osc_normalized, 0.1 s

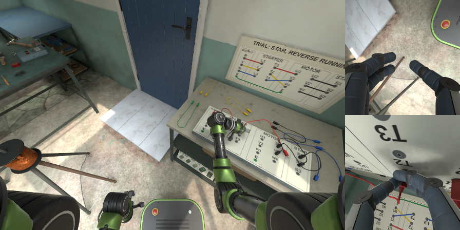R 539 -421 843, 33 -66 -67, 66 67 -34, 0, tips 0 -8 144, 12 -6 141, -12 11 146. L 188 221 695, 44 7 -90, -88 -16 -44, 22, tips 0 20 145, 12 -19 146, -12 -19 146. Base. Head 0 53. Camera 102 3 1551, 61 0 -80, 0 -100 0

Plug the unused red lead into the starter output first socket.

[-0.002, 0.012, 0.027, 0.000, 0.000, 0.000, 1.00, 0.000, -0.085, 0.066, 0.000, 0.028, 0.021, 0.000, 0.083, 0.051, 0.000, 0.000, 0.000, 0.000, 0.000, 0.000, 0.64, 0.000, 0.000, 0.000, 0.000, 0.000, 0.000, 0.000, 0.000, 0.000, 0.000, 0.000, 0.000, 0.000, 0.000]
